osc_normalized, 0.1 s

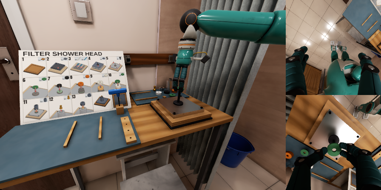R 302 -503 119, 1 1 -100, -13 99 1, 29, tips 0 -23 145, 12 22 146, -12 23 146. L 342 184 389, 0 -7 -100, 4 -100 7, 126, tips 0 75 145, 12 -74 147, -12 -74 147. Base. Head -52 22. Camera 165 -73 251, 58 -73 -37, -78 -62 0

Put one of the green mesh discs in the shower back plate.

[-0.011, 0.000, -0.010, 0.000, 0.000, 0.000, 0.78, 0.000, 0.000, 0.000, 0.000, 0.000, 0.000, 0.000, 0.000, 0.000, 0.000, 0.000, 0.000, 0.000, 0.000, 0.000, -1.00, 0.000, 0.000, 0.000, 0.000, 0.000, 0.000, 0.000, 0.000, 0.000, 0.000, 0.000, 0.000, 0.000, 0.000]
